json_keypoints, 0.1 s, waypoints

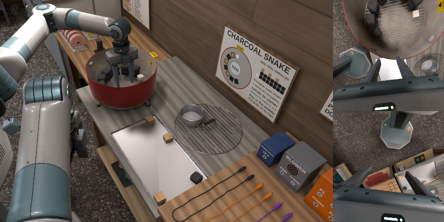R 380 -81 442, 0 0 -100, 0 100 0, 128. L 418 547 242, -1 1 -100, 86 51 0, 58. Base. Camera 578 -453 1034, 3 72 -70, 100 -1 3
{"right": {"points": [380.1, -80.5, 561.7, 380.3, -154.8, 441.8, 380.2, -6.8, 441.5]}, "left": {"points": [418.2, 546.2, 361.7, 451.0, 566.5, 241.7, 384.1, 527.1, 241.8]}, "base": [0.0, 0.0, 0.000]}

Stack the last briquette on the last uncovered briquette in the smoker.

{"right": {"points": [380.0, -79.9, 561.8, 379.9, -154.2, 442.0, 379.8, -6.2, 441.6]}, "left": {"points": [507.1, 466.4, 341.7, 539.6, 487.3, 221.7, 474.6, 445.2, 221.8]}, "base": [0.4, 0.3, 0.000]}
